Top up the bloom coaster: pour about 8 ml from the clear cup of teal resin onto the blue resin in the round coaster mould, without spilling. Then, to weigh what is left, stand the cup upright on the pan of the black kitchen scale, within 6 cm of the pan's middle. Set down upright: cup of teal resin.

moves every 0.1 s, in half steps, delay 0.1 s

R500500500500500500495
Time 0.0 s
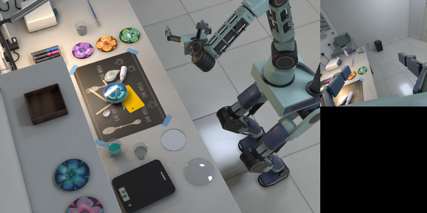C555 R517842591480529594598502520138e595782570

R498504495
R493508487500498500491
R485516473499492497500
R477526458497488496494
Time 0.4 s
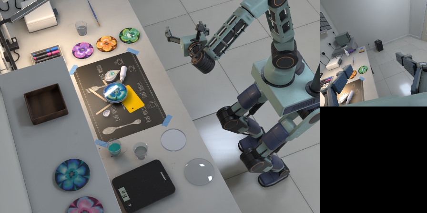C555 R516843590479529594598502521128e594782570

R472534439496482495500
R464542423495474493493
R465542419493470492500
R466542420491468491494
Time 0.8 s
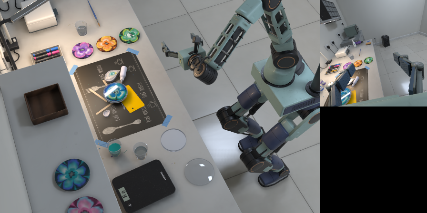C555 R510850577468532589594499534117e588785568

R468540421492464489500
R468538425492464489494
R469536431491464491500
R472534435491466491494e497500505
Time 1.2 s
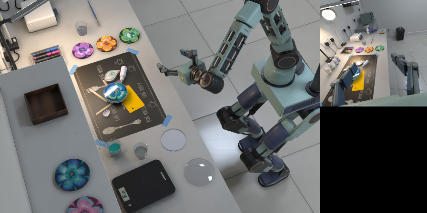C555 R502860558448541575580494559105e585786565

R473534433491466491500
R471534436491466491494
R472534435492464489500
R472534435492464489500
